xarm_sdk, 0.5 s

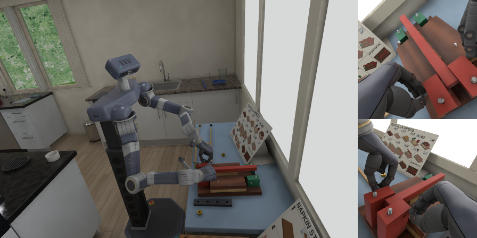R 488 -266 124, -2 50 -87, 85 46 25, 0, tips 15 42 124, 23 51 125, 6 50 125, -10 41 60, -21 40 54. L 477 -131 112, -17 -3 -98, -99 0 17, 3, tips 15 -35 124, 23 -54 125, 7 -53 125, -10 -43 56, -22 -42 51. Base. Camera 529 -1106 887, -16 89 -43, 99 11 -13
right.set_servo_cartesian([487.6, -266.3, 124.3, 164.0, -25.7, 125.5])
right.set_gripper_position(0)
right.move_thumb(15.0, 41.7, 123.9)
right.move_index(23.3, 50.6, 125.1)
right.move_middle(6.2, 50.2, 125.1)
right.move_ring(-9.5, 41.0, 60.1)
right.move_little(-21.3, 39.7, 54.4)
left.set_servo_cartesian([477.0, -130.6, 111.6, 170.1, -1.5, -89.6])
left.set_gripper_position(27)
left.move_thumb(15.4, -35.4, 124.1)
left.move_index(23.0, -53.7, 125.1)
left.move_middle(6.5, -53.2, 124.8)
left.move_ring(-9.8, -42.7, 55.7)
left.move_little(-21.6, -41.7, 51.2)
base.move(0.0, 0.0, 0.0)

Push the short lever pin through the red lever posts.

right.set_servo_cartesian([487.5, -266.0, 124.3, 164.1, -25.7, 125.5])
right.move_thumb(15.1, 44.6, 122.8)
right.move_index(22.6, 47.5, 124.3)
right.move_middle(5.8, 49.2, 124.9)
right.move_ring(-9.6, 41.2, 59.9)
right.move_little(-21.0, 39.4, 54.7)
left.set_servo_cartesian([476.7, -132.6, 111.4, 170.1, -1.5, -89.7])
left.set_gripper_position(0)
left.move_thumb(15.4, -36.4, 124.1)
left.move_index(23.0, -52.7, 125.1)
left.move_middle(6.5, -52.2, 124.8)
left.move_ring(-10.0, -42.5, 55.6)
left.move_little(-21.0, -40.9, 52.0)
